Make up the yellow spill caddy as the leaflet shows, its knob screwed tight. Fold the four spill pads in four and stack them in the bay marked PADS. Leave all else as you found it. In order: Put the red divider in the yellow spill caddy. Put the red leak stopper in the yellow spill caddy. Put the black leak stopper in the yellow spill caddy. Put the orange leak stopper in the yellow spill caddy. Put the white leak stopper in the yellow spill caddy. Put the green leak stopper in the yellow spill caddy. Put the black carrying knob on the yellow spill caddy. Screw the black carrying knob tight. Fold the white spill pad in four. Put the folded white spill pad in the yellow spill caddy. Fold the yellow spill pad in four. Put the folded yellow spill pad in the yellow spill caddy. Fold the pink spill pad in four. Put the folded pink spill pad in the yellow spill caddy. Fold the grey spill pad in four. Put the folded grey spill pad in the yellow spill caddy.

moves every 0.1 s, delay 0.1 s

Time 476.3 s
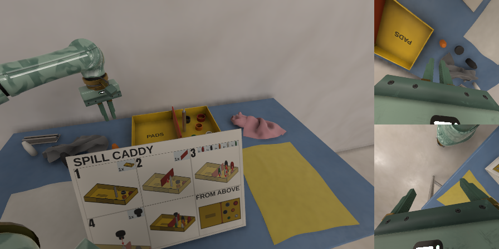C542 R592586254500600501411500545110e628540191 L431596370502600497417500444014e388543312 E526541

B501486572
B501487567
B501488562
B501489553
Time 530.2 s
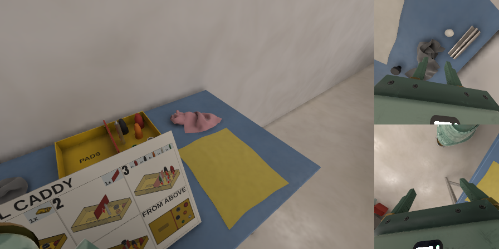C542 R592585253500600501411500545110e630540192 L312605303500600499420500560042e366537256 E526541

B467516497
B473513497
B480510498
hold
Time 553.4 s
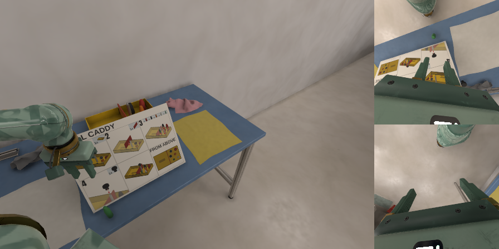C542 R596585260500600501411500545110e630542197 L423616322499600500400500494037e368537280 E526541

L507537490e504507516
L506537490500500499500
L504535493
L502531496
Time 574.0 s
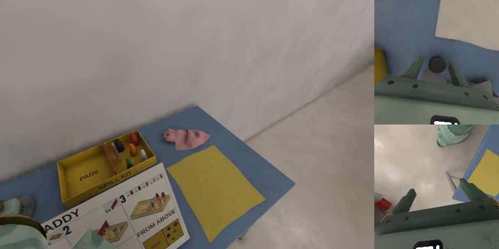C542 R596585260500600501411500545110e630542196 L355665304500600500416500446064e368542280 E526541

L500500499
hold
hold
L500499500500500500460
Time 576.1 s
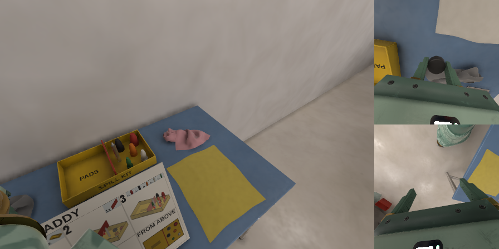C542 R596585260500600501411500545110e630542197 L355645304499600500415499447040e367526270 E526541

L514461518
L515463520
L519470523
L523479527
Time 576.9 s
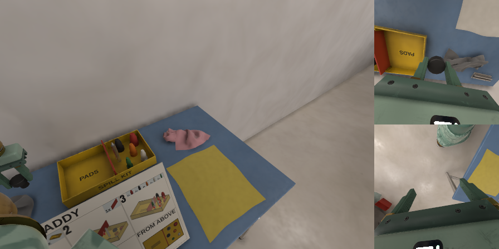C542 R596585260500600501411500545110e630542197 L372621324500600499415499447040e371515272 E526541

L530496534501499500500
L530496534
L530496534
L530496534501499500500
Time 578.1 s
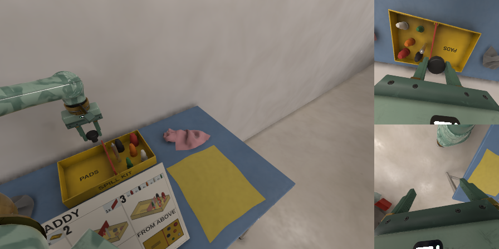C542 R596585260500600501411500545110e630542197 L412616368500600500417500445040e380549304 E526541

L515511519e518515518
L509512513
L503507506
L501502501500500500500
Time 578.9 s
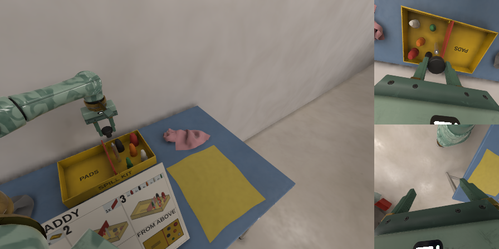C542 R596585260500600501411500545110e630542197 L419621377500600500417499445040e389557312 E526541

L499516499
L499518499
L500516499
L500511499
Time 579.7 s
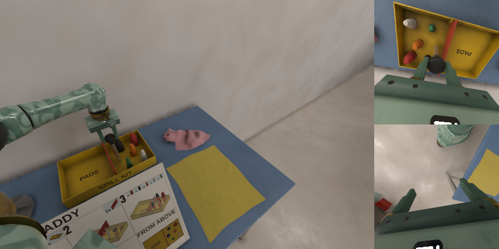C542 R596585260500600501411500545110e630542197 L419631377500600500417499445040e390561312 E526541

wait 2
L500500499
hold
L500501499
L500501500
L500502500
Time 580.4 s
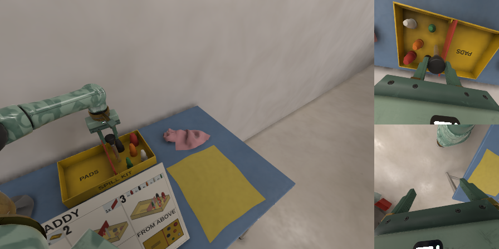C542 R596585260500600501411500545110e630542197 L419632377500600500417500445040e390561312 E526541

hold
L500501499
L500501499
L500501500
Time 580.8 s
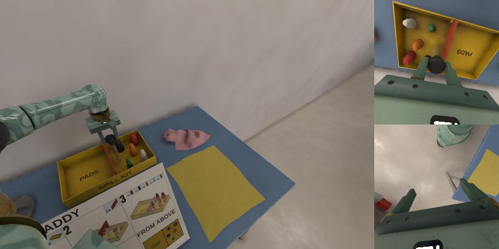C542 R596585260500600501411500545110e630542197 L419632377500600500417500445040e391562312 E526541

L500501500
L500501500
L500502499
hold
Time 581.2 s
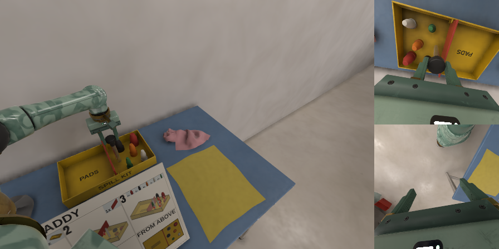C542 R596585260500600501411500545110e630542197 L419633377500600500417500445040e391562312 E526541

L500501500
L500499500
hold
hold
hold
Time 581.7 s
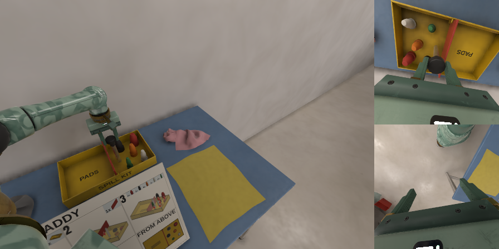C542 R596585260500600501411500545110e630542197 L419634377500600500417500445040e391562312 E526541

hold
hold
L500499500500500500505
hold
hold
L500499500500500500505
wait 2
L500499500500502500500
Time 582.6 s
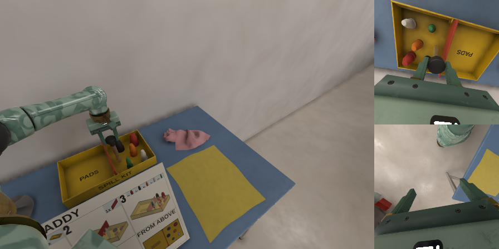C542 R596585260500600501411500545110e630542197 L419634377500600500417500445041e391562312 E526541

L500499500500507500500
L500499500500512500500
L500499500500515500500
L500499500500516500500
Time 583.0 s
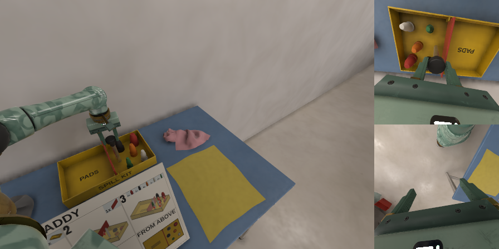C542 R596585260500600501411500545110e630542197 L419634377500600500410500456041e391562312 E526541

L500499500500515500500
L500499500500515500500
L500499500499515500500
L500499500499515500500
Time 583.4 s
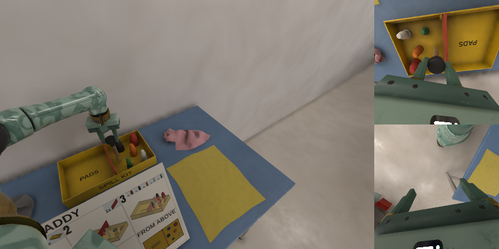C542 R596585260500600501411500545110e630542197 L419634377500600500402500478041e391562312 E526541

L500499500500515500500
L500499500500515500500
L501499500500516500500
L501499500500516500500
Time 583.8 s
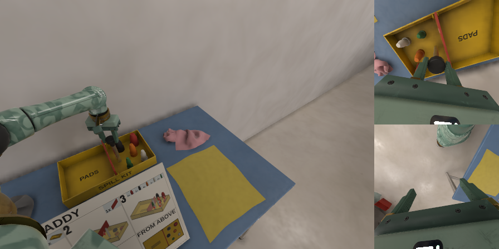C542 R596585260500600501411500545110e630542197 L419634377500600500400500498041e391563312 E526541

L501499500500515500500
L500499500500515500500
L500499500500515500500
L500499500500515501500
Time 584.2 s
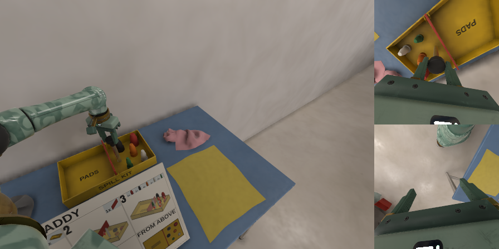C542 R596585260500600501411500545110e630542197 L419634377500600500403500524041e391563311 E526541

L500499501499515500500
L500499501499514500500
L501499500500508500500
hold
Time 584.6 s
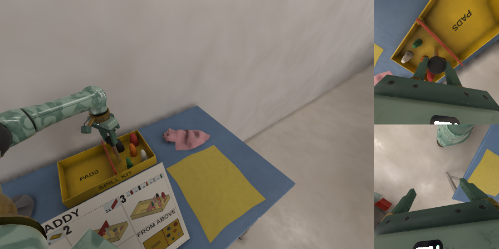C542 R596585260500600501411500545110e630542197 L419634377500600499410500544041e391563312 E526541

hold
hold
L500499500500504500500
L500499501500518500500
L500499501500532500500
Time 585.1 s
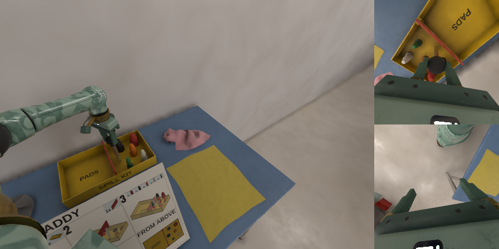C542 R596585260500600501411500545110e630542197 L419634377500600499411500546041e391563312 E526541

L500499501500539500500
L500499501499540500500
L501499500499539500500
L501500500499540500500
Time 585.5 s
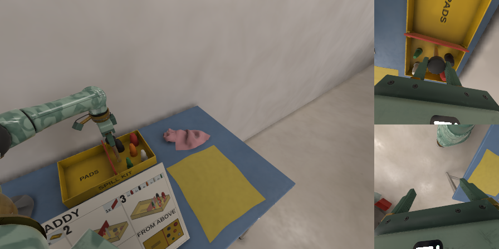C542 R596585260500600501411500545110e630542197 L419634377500600500448500585041e391564311 E526541

L501500500499540500500
L501499500498540500500
L501499500498540500500
L501499500498539500500
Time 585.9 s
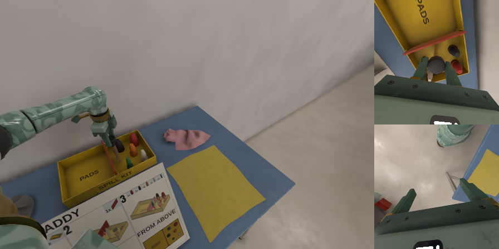C542 R596585260500600501411500545110e630542197 L419634377499600501505499600041e391565311 E526541

L501499499498539500500
L501499499498540500500
L501500499498540500500
L501500499498540500500
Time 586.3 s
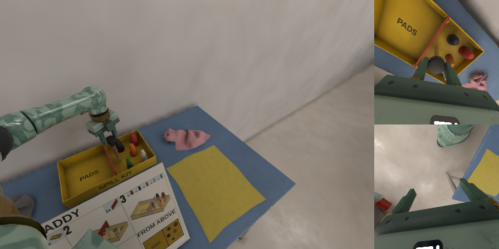C542 R596585260500600501411500545110e630542196 L419634377500600501560499580041e391565311 E526541

L501499499498540501500
L501499499498539501500
L500499499498539501500
L500499499499540501500
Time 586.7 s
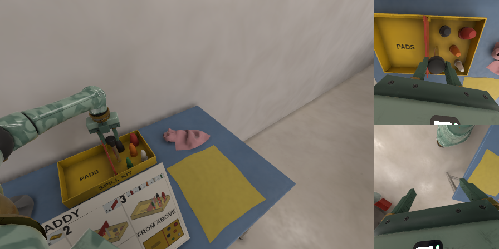C542 R596585260500600501411500545110e630542196 L419634378500600500595499532041e392566311 E526541

L500499499499540501500
L500499499499539501500
L500499499499535501500
L500499499499521501500
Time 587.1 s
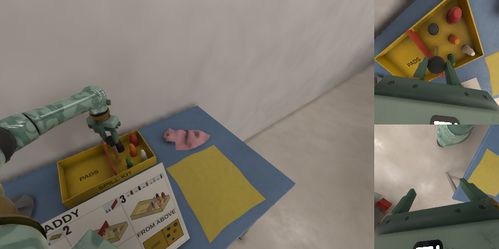C542 R596585260500600501411500545110e630542196 L419634378501600500596499473041e392567311 E526541

L500499500500507501500
hold
hold
L500500500500500500521
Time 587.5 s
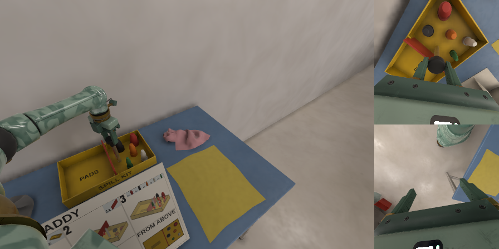C542 R596585260500600501411500545110e630542197 L419634378500600500590500455041e392568311 E526541

hold
hold
L500499499
hold
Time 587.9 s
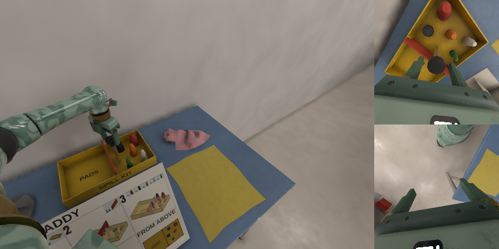C542 R596585260500600501411500545110e630542197 L419634378500600500589499455062e392568311 E526541

hold
hold
L500500500500484500500
L499500500501460500500
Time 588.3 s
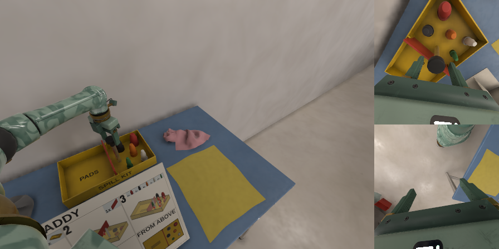C542 R596585260500600501411500545110e630542197 L419634378500600500591500458062e392567311 E526541

L499499499502446500500
L500499499502442500500
L501500499501441500500
L500500499501441500500
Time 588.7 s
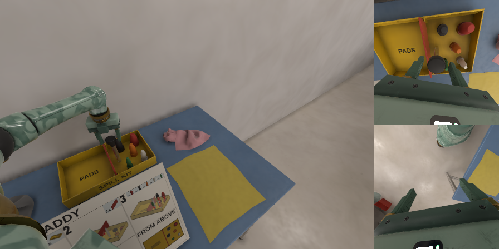C542 R596585260500600501411500545110e630542197 L419634377500600500593500537062e392566311 E526541

L500500499501441500500
L500499499501441500500
L499499500502440500500
L499499500502440500500
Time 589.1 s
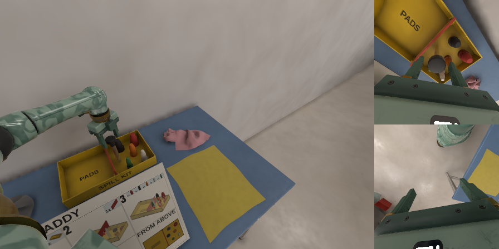C542 R596585260500600501411500545110e630542197 L419634377500600500529500596062e391566311 E526541

L500500500501441500500
L500500500501442500500
L500500499501441500500
L499499499502441500500
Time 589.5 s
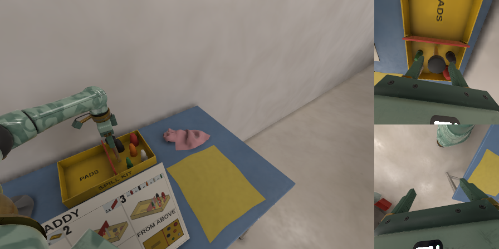C542 R596585260500600501411500545110e630542197 L419634377499600500444499583062e391565311 E526541

L500499500501457500500
L500499500500481499500
hold
L500500499500500500500
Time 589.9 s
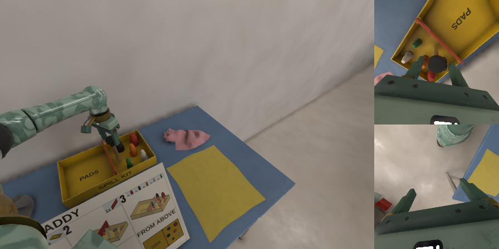C542 R596585260500600501411500545110e630542197 L419634377500600500410500545062e391564312 E526541

hold
hold
L500500500500500500496
hold
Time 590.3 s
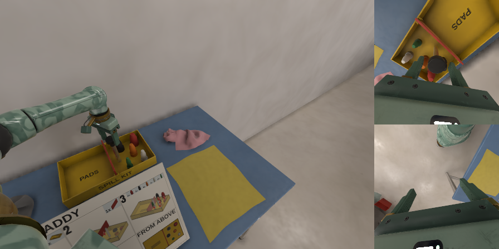C542 R596585260500600501411500545110e630542197 L419634377499600500411500545062e391564311 E526541

L500499500500500500496
hold
L500500500500500500496
hold
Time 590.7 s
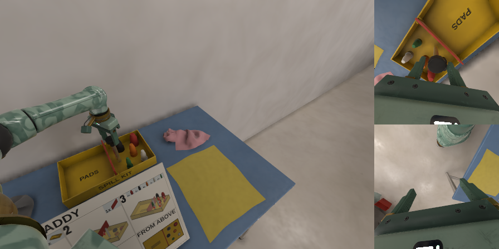C542 R596585260500600501411500545110e630542197 L419634377499600500411500545050e391564312 E526541

L500500499500500500496
hold
L499499500500500500496
hold
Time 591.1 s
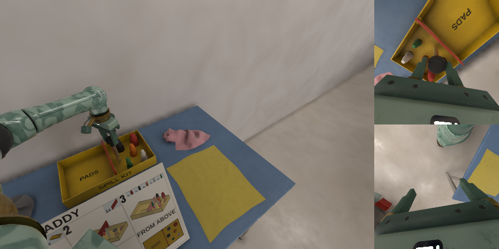C542 R596585260500600501411500545110e630542197 L419634377499600500411500545042e391564311 E526541

L500499500500500500496
hold
L500500500500500500496
hold
L500500500500500500496
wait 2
L500500500500504500500
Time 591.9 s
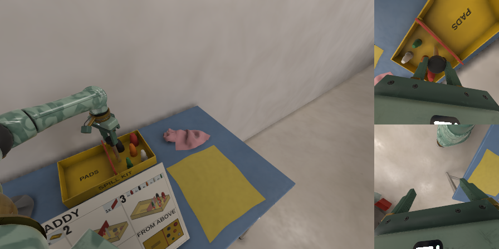C542 R596585260500600501411500545110e630542197 L419634377499600500411500545041e391564312 E526541

L500500500500518500500
L500500500500532500500
L500500500499538500500
L500500500499540500500
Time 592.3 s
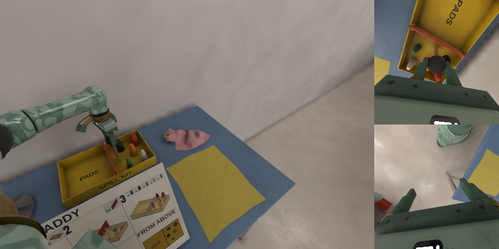C542 R596585260500600501411500545110e630542197 L419634377499600500430499571041e391564311 E526541

L500500500499540500500
L500500500499539500500
L500500500498539500500
L500500499498539500500
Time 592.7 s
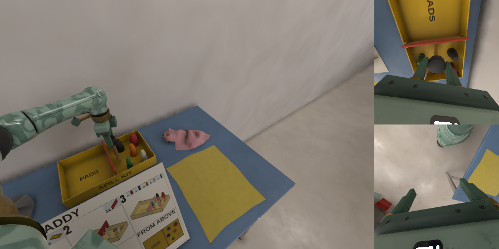C542 R596585260500600501411500545110e630542197 L419634377499600501475499597041e391565311 E526541

L500499499499540500500
L500499499499540500500
L500499499498539500500
L500499499498539500500
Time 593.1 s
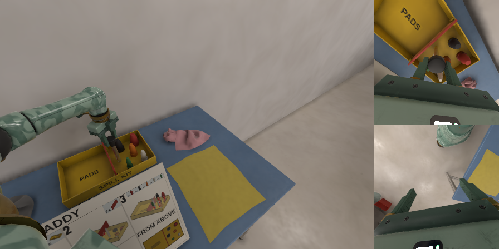C542 R596585260500600501411500545110e630542197 L419634377500600501541499591041e391565310 E526541

L500499499498539501500
L500500499499539501500
L499500499499540500500
L499500499498540500500
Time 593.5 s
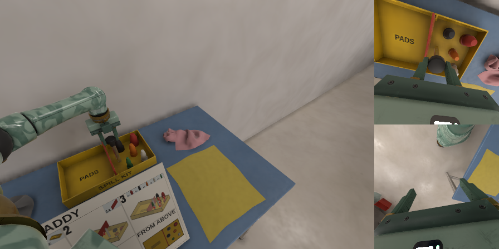C542 R596585260500600501411500545110e630542197 L419634377500600501585499552041e391566310 E526541

L499500499498539501500
L500500499499539501500
L499500499499539501500
L499500499499539501500
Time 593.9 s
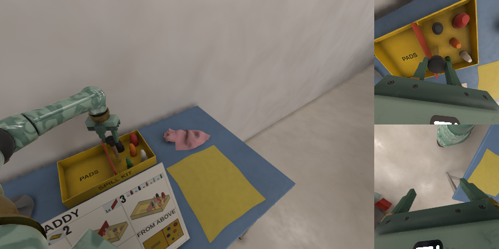C542 R596585260500600501411500545110e630542197 L419634377501600500600499495041e391567310 E526541

L499500499499536501500
L499500499499522501500
hold
hold
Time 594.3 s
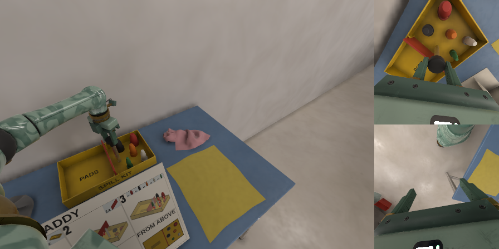C542 R596585260500600501411500545110e630542197 L419634377501600499589499455041e392568310 E526541

L500500499500500500521
hold
hold
hold
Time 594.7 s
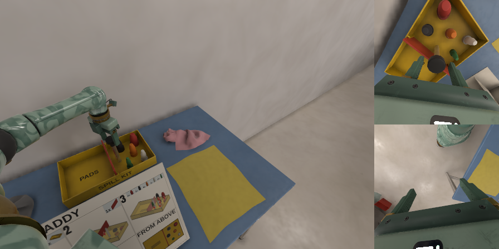C542 R596585260500600501411500545110e630542197 L419634377501600499589499455062e392568310 E526541

hold
L500499501500494500500
L500499501501473500500
L500499500501451500500
L500499499501442500500
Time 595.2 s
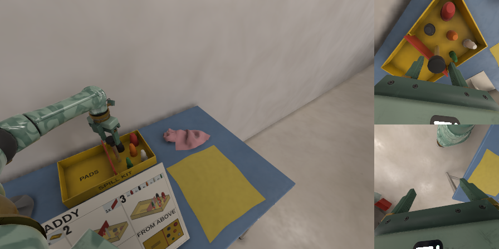C542 R596585260500600501411500545110e630542197 L419634377501600500596499471062e392568310 E526541

L500500499502441500500
L500500500502441500500
L500500500501441500500
L500499500501441500500
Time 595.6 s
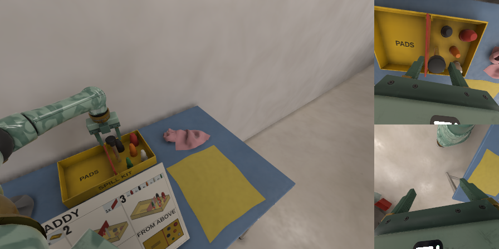C542 R596585260500600501411500545110e630542197 L419634377501600501583499556062e391567310 E526541

L500499500501441500500
L499499500502441500500
L499500499502441500500
L500500499501441500500
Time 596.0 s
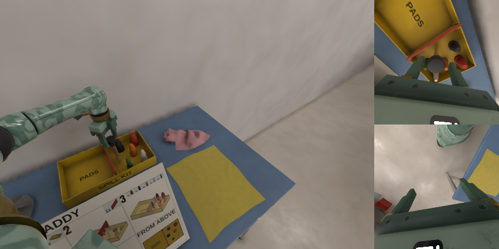C542 R596585260500600501411500545110e630542197 L419634377500600501508499600062e391566311 E526541

L501500500501441500500
L500500500501441500500
L500499500501446499500
L499499500501468500500
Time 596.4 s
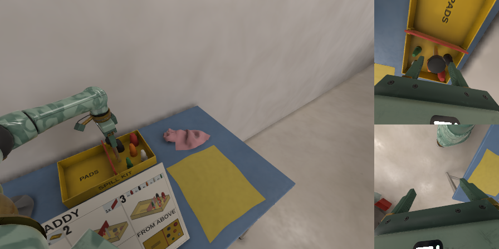C542 R596585260500600501411500545110e630542197 L419634377499600500427499569062e391565311 E526541

hold
L500500499500499500500
hold
hold
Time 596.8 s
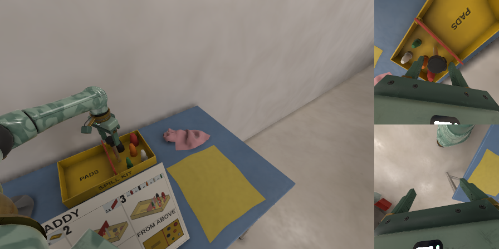C542 R596585260500600501411500545110e630542197 L419634377499600500411499545062e391565311 E526541

L500499500500500500496
hold
L500500499500500500496
L500500499
